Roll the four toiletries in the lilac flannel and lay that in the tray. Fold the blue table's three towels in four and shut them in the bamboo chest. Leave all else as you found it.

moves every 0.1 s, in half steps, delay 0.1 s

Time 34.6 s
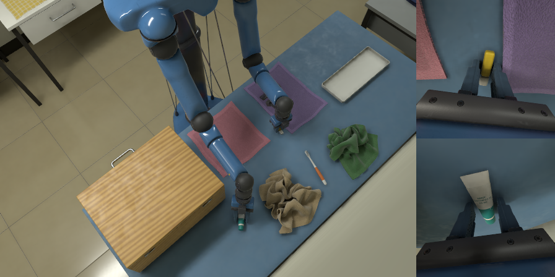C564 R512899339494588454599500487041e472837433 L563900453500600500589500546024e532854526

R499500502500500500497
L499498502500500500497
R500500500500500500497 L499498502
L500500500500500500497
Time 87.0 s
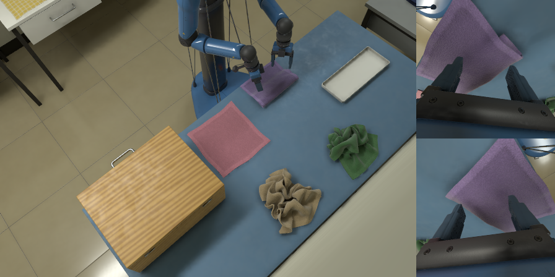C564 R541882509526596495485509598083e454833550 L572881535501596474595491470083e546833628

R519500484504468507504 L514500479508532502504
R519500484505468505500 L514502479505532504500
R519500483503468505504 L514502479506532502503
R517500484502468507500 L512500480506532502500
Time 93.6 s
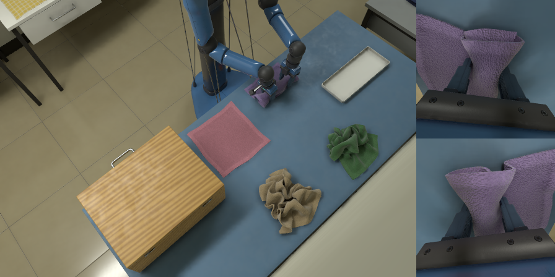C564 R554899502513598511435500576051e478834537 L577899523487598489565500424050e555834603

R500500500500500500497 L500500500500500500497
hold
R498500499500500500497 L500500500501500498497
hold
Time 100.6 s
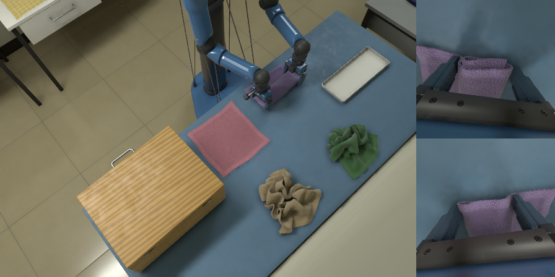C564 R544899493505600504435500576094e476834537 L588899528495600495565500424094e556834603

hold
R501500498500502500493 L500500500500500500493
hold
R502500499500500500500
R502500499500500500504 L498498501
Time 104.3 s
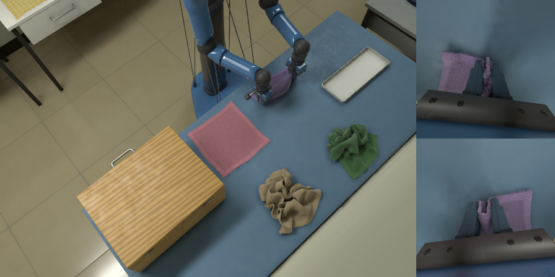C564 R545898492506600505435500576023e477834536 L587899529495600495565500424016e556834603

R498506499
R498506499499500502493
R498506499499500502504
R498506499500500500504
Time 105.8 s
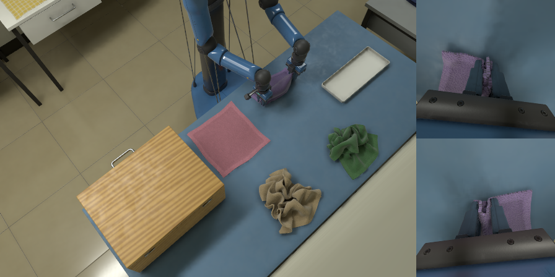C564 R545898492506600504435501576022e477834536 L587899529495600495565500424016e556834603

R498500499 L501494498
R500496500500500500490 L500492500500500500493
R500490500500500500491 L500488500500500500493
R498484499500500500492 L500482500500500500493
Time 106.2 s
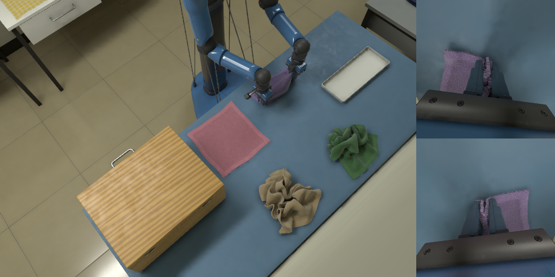C564 R545897492506600504435500576016e477834537 L587898529495600495565500424015e555834603

R498480499500500500492 L500478500
R500478500500500500492 L499478502
R502474499 L502474501
R503468497 L502470499
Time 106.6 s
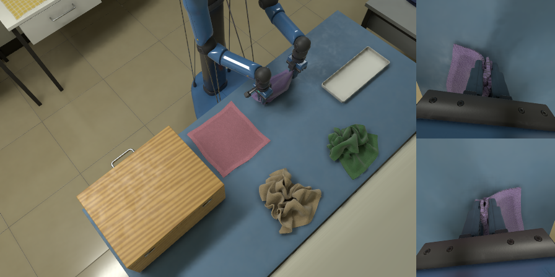C564 R545893492506600504435500576015e477834537 L587893529495600495565500424015e555834603

R503466497498500499500 L504466495499498498500
R501468496 L503468497
R501480498 L502480499
hold
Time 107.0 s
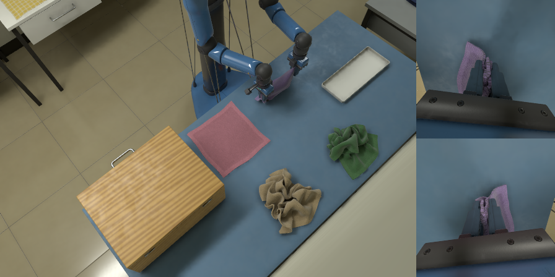C564 R545886492506600503435501576015e477834536 L588886528496600494565498424015e555834603

L500498500
hold
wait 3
R503488497499500498500 L503490497498500499500
R506478493497500497500 L506480493497500497500
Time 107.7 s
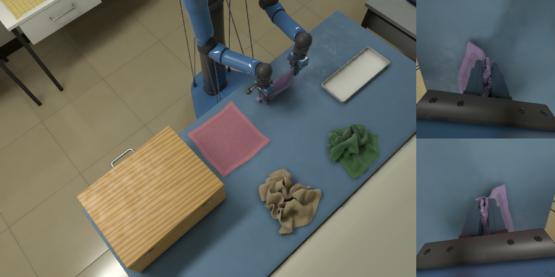C564 R545886492506600503435501576015e477834536 L588886528496600495565498424015e556834603

R507476491495500496500 L508474492495500496500
R507476491 L508474492497500497500
R507476491497500497500 L508476492497500497500
R507476491497500497500 L508476492497500497500
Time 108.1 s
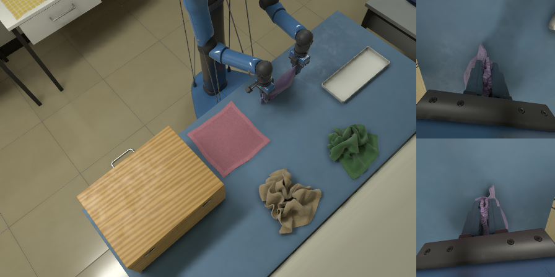C564 R547881490508600501435505576015e478834536 L589881526498600492565495424015e556834602

R507476491497500497500 L508476492497500497500
R507476491497500497500 L506476493497500497500
R504486495 L503486497
hold
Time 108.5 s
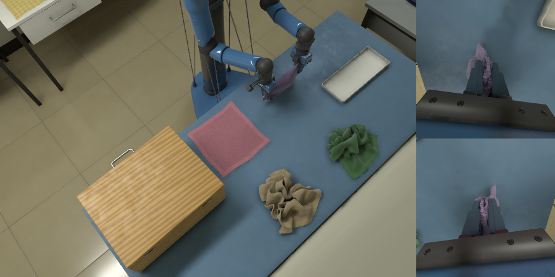C564 R548876488511599499435508576015e479834535 L591876524500599489565492424015e557833601

hold
hold
hold
L500498500
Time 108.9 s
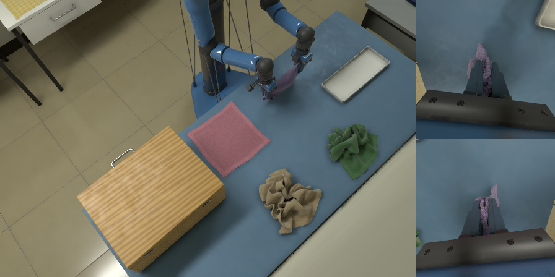C564 R549875488511599498435508576015e479833535 L591875524500599489565492424015e557833601

hold
hold
hold
hold
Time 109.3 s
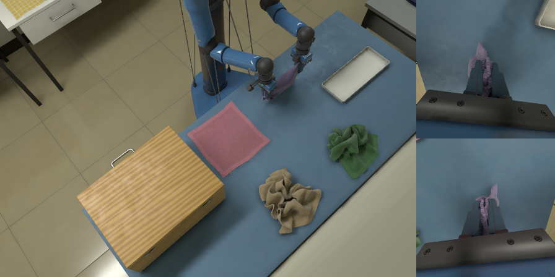C564 R549875488511599498435508576015e479833535 L591875524500599489565492424015e557833601

hold
hold
hold
hold
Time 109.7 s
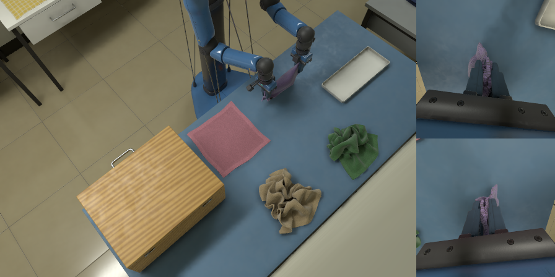C564 R549875488511599498435508576015e479833535 L591875524500599489565492424015e557833601

B500501500
hold
B501502500
B501502500
B501503500
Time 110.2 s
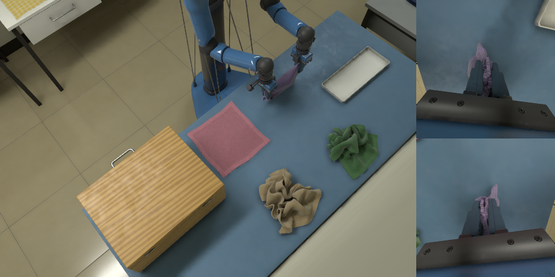C564 R549875488511599498435508576015e479833535 L591875524500599489565492424015e557833601

B500503500
B500503500
B501503500
B501504500
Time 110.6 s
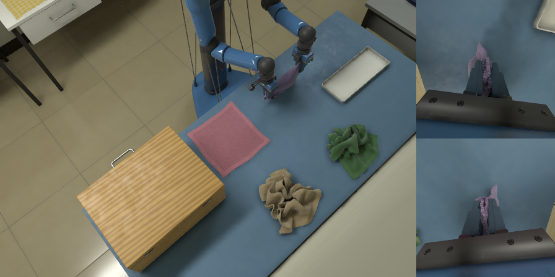C564 R550875489511599498435508576015e481833536 L592875525500599489565492424015e558833602

B501504500
L502500501 B501504500
B501504500
B501505500
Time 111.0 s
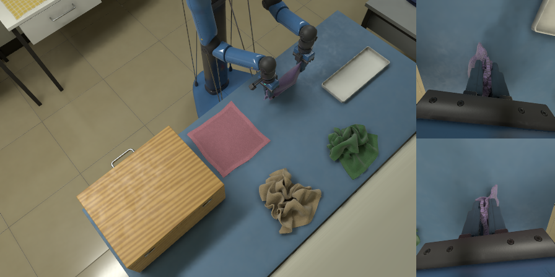C564 R552875489511599498435508576015e482833537 L594875526500599489565492424015e560833602

B501505500
B501505500
B501505500
B502505500
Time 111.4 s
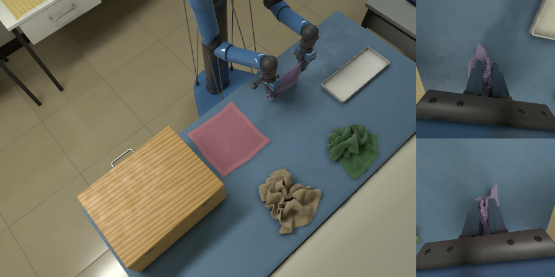C564 R554875491511599498435508576015e484833538 L596875527500599489565492424015e562833603

B502505500
B501505500
B501505500
B501505500
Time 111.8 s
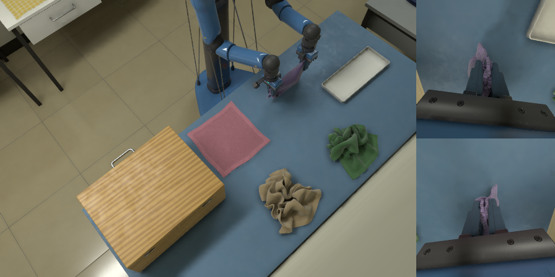C564 R556876491511599498435508576015e486833539 L598875528500599489565492424015e564833604

B501505500
B501505500
B502505500
B502505500
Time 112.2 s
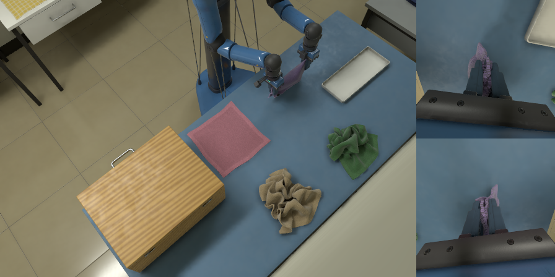C564 R558875493511599498435508576015e488833540 L600875529500599489565492424015e566833605

B501505500
B501504500
B501504500
B501504500
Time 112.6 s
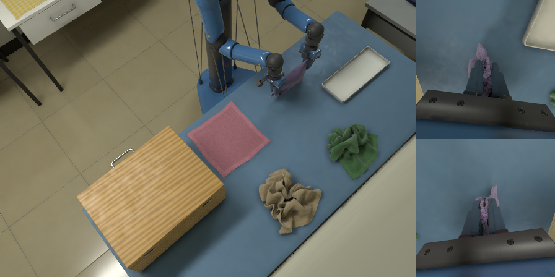C564 R560876493511599498435508576015e490833541 L602875530500599489565492424015e568833606

B500504500
B500503500
B501503500
hold
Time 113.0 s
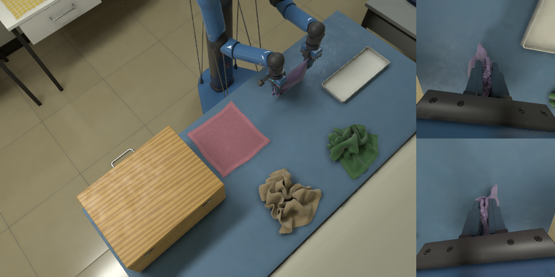C564 R561875494511599498435508576015e492833541 L603875530500599489565492424015e569833607

B501502500
hold
B500502500
hold
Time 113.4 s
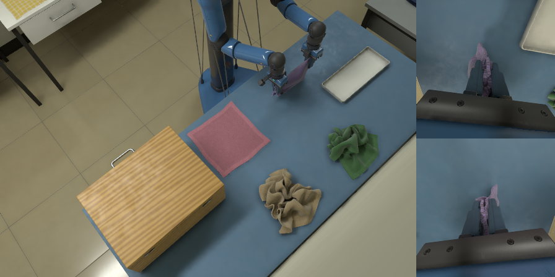C564 R562875494511599498435508576015e492833542 L604875531500599489565492424015e570833607

hold
hold
hold
hold
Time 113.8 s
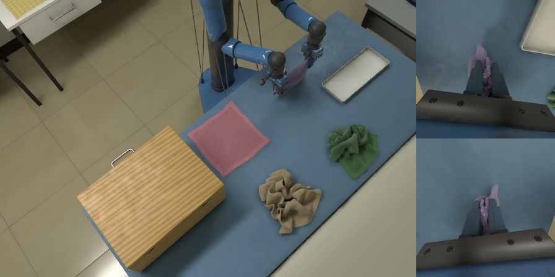C564 R562875495511599498435508576015e493833542 L605875531500599489565492424015e570833608

B501501500
B501502500
B500502500
B500502500
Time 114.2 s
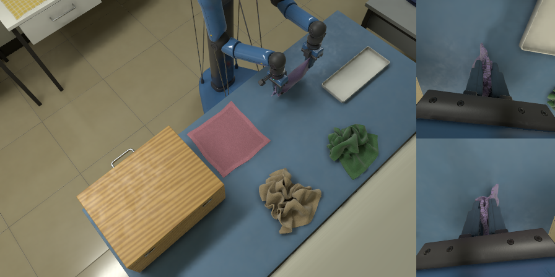C564 R562875495511599498435508576015e493833542 L605875531500599489565492424015e571833608

B501503500
B501503500
B501503500
B501503500
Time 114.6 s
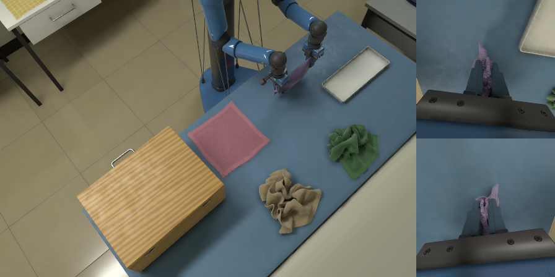C564 R564875496511599498435508576015e494833543 L606875532500599489565492424015e572833608

B501504500
B501504500
B501505500
B501505500
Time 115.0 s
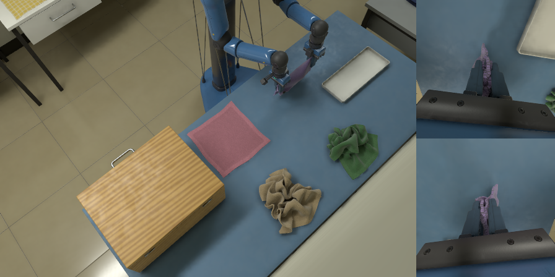C564 R565875496511599498435508576015e496833543 L607875532500599489565492424015e573833609

B501505500
B501504500
B501505500
B501505500
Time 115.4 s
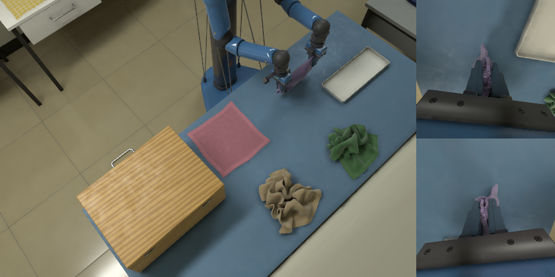C564 R567875497511599498435508576015e498833544 L609875533500599489565492424015e575833610

B501505500
B501505500
B501505500
B502505500
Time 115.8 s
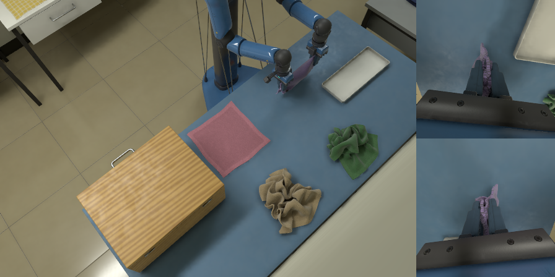C564 R569875498511599498435508576015e499833545 L611875534500599489565492424015e577833611

B502505500
B501505500
B501505500
B501505500
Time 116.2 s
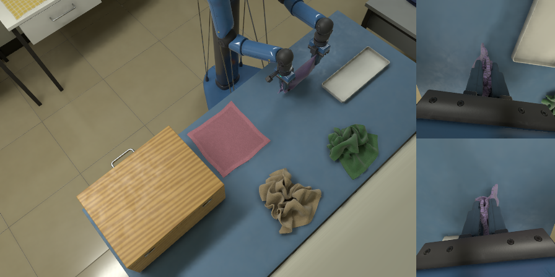C564 R571876499511599498435508576015e502833546 L613875535500599489565492424015e579833612

B501505500
B501505500
B501504500
B501504500
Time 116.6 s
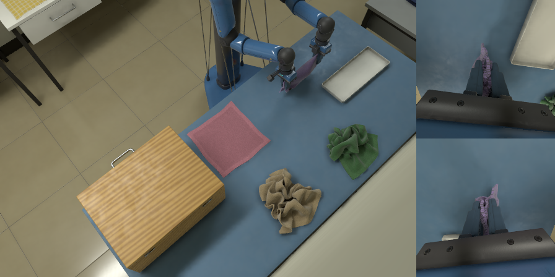C564 R573875500511599498435508576015e504833548 L615875537500599489565492424015e581833613

B501504500
B501504500
B501503500
B501503500
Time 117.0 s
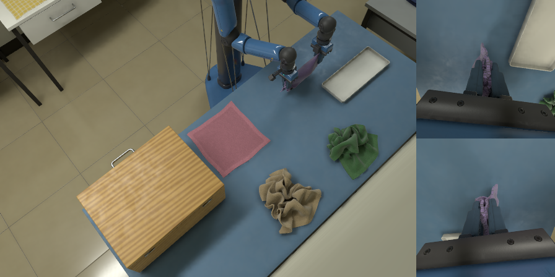C564 R575875501511599498435508576015e505833548 L617875537500599489565492424015e583833614

B501502500
B500502500
B500502500
hold
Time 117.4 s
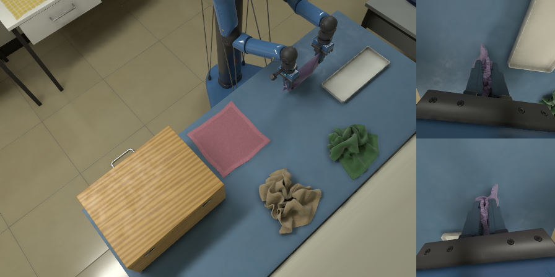C564 R576875502511599498435508576015e506833549 L618875538500599489565492424015e584833615

B500501500
hold
hold
B501501500
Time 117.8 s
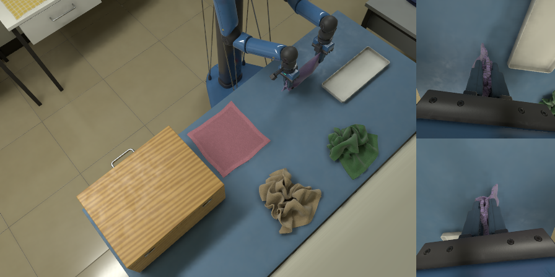C564 R576875502511599498435508576015e507833549 L618875538500599489565492424015e584833615

B501502500
B501503500
B501504500
B501506500
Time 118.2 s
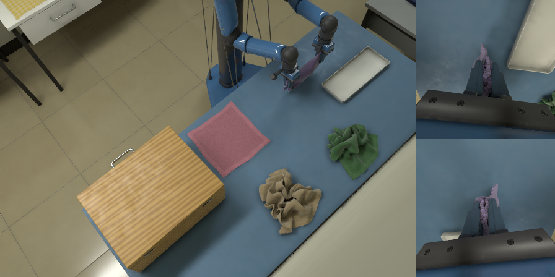C564 R577875502511599498435508576015e507833549 L619875538500599489565492424015e585833615

B502508500
B502508500
B502509500
B502509500
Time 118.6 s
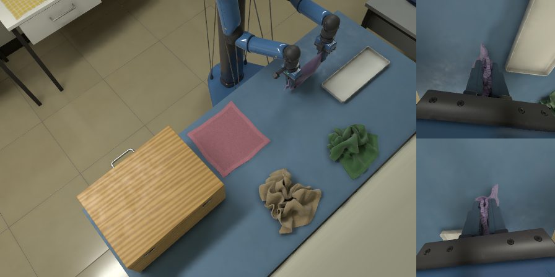C564 R580875504511599498435508576015e510833551 L622875540500599489565492424015e588833617

B503510500
B502510500
B502510500
B502509500
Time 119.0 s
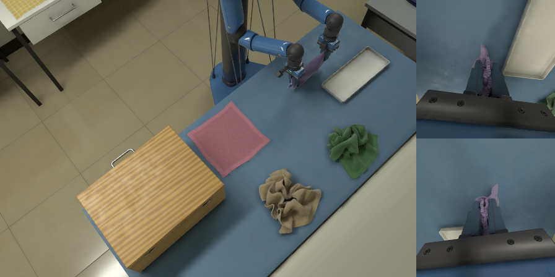C564 R584875506511599498435508576015e514833553 L626875542500599489565492424015e592833619

B503509500
B502509500
B502508500
B501506500
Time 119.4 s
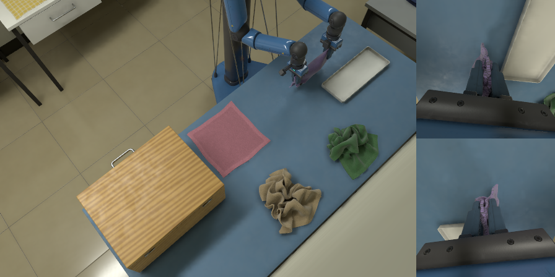C564 R587875508511599498435508576015e518833555 L630875544500599489565492424015e595833621

B501505500
R498498499 B501504500
B501503500
hold
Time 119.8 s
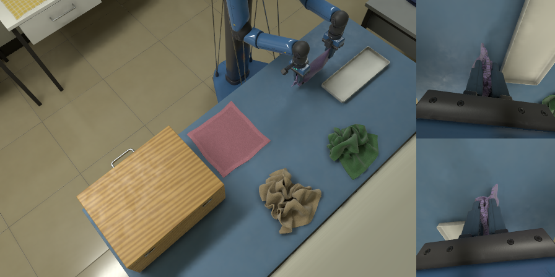C564 R589875509511599498435508576015e520833556 L632875545500599489565492424015e598833622

hold
B501502500
B501503500
B501505500
